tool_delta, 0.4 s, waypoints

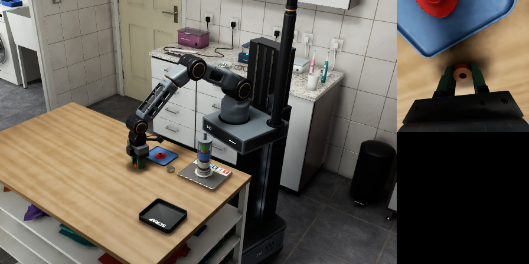R -230 986 1469, 0 100 0, 61 0 -79, 34. Base. Camera 1001, 1 49 87, 100 -3 0

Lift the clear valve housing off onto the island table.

R500501502500500500522 B500500500
